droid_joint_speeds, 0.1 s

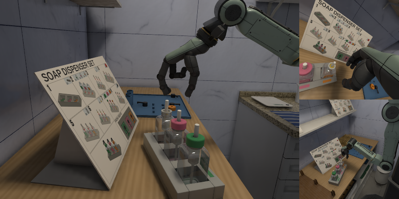R joints -26 -11 127 -16 -83 25, 458 140 186, -1 0 -100, 100 -3 -1, 48, tips 19 23 148, 31 90 150, 8 90 150, -14 49 80. Torso joints 795. Base. Camera 295 766 341, 36 -89 -28, -92 -39 4

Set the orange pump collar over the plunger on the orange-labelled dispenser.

[0.79, -0.03, -0.13, 0.79, 0.35, -1.23, 0.58, 0.000, 0.000, 0.000, 0.000, 0.000, 0.000, 0.000, 0.000, 0.000, 0.000, 0.000, 0.000, 0.000, 0.000, 0.000, 0.00]
